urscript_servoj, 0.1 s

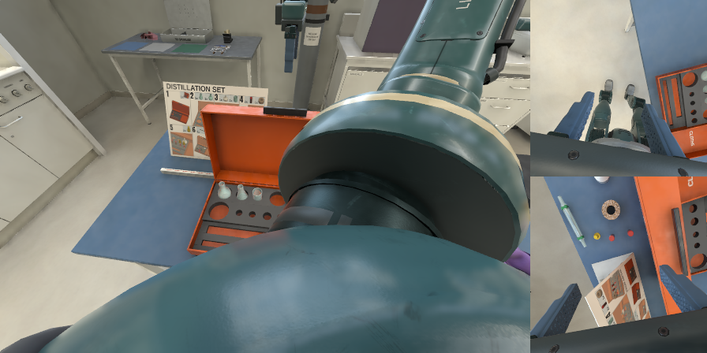R joints 4 126 -13 82 -53 89 -37, 342 -570 396, -2 0 -100, -39 92 0, 99. L joints 126 34 -89 109 -60 99 -103, 361 104 433, 9 1 -100, 0 -100 -1, 60. Torso joints 498. Base. Head -55 50. Camera 74 -63 571, 37 -53 -77, -82 -57 0
servoj([0.0636, 2.2076, -0.2321, 1.4378, -0.9288, 1.5452, -0.6435]) # right
rq_move(25) # right
servoj([2.2015, 0.5969, -1.5583, 1.9071, -1.0408, 1.7219, -1.7935]) # left
rq_move(115) # left
set_torso([0.498])
set_base([0.000, 0.000, 0.0000])
set_head([-0.9586, 0.8719])

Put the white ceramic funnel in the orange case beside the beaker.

servoj([0.1244, 2.2160, -0.3246, 1.4566, -0.9300, 1.5409, -0.5387]) # right
rq_move(40) # right
set_base([0.000, 0.000, 0.0001])
